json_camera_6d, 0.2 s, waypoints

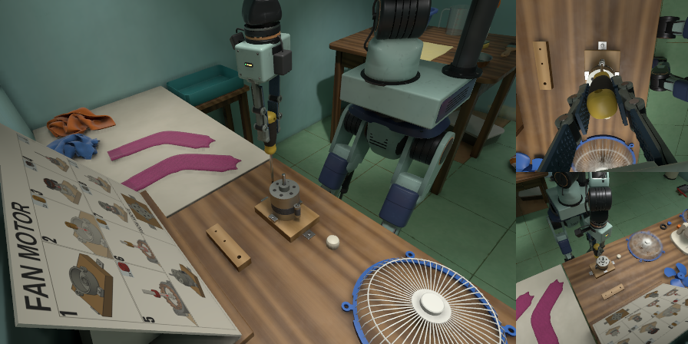R 24 -97 639, 8 77 63, 58 -56 60, 30. Base. Camera 1338, -10 -77 -63
{"arm": {"position": [0.024, -0.097, 0.639], "rotation": [-0.813, -0.318, 0.488, 0.577, -0.555, 0.599], "gripper": 0.030}, "base": [0.000, 0.000, 0.000]}

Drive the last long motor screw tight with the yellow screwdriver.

{"arm": {"position": [0.024, -0.097, 0.639], "rotation": [-0.993, 0.000, 0.122, 0.094, -0.632, 0.769], "gripper": 0.020}, "base": [0.000, 0.000, 0.001]}
